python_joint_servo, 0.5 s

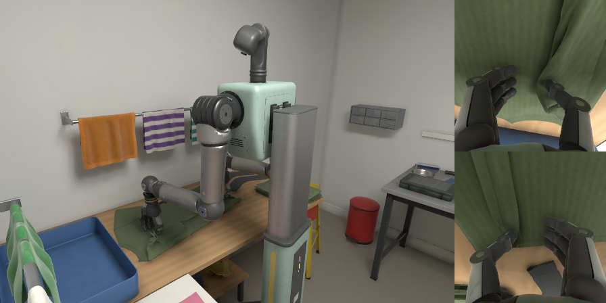R joints -4 0 0 98 15 -92 -15, 440 -259 808, 2 0 -100, 100 0 2, 45, tips 0 -32 145, 23 31 147, 0 31 147, -23 31 147. L joints -3 0 1 96 -1 -92 0, 453 237 810, 3 0 -100, -100 0 -3, 47, tips 0 33 145, 23 -32 147, 0 -32 146, -23 -32 147. Torso joints 886. Base. Camera -517 906 1550, 59 -75 -30, -78 -62 1
right.servo_j([-0.075, 0.005, 0.006, 1.705, 0.264, -1.605, -0.270])
right.gripper.move(0.045)
right.move_thumb(0.000, -0.032, 0.145)
right.move_index(0.023, 0.031, 0.147)
right.move_middle(0.000, 0.031, 0.147)
right.move_ring(-0.023, 0.031, 0.147)
left.servo_j([-0.046, -0.003, 0.010, 1.681, -0.013, -1.608, 0.002])
left.gripper.move(0.047)
left.move_thumb(0.000, 0.033, 0.145)
left.move_index(0.023, -0.032, 0.147)
left.move_middle(0.000, -0.032, 0.146)
left.move_ring(-0.023, -0.032, 0.147)
torso.move(0.886)
base.move(0.000, 0.000, 0.000)

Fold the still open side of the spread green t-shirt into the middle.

right.servo_j([0.030, 0.007, -0.003, 1.608, 0.258, -1.612, -0.256])
right.gripper.move(0.049)
right.move_thumb(0.000, -0.035, 0.145)
right.move_index(0.023, 0.032, 0.147)
right.move_middle(0.000, 0.032, 0.147)
right.move_ring(-0.023, 0.033, 0.147)
left.servo_j([0.107, -0.001, 0.011, 1.517, -0.013, -1.594, 0.001])
left.gripper.move(0.049)
left.move_thumb(0.000, 0.034, 0.145)
left.move_middle(0.000, -0.033, 0.146)
left.move_ring(-0.023, -0.033, 0.147)
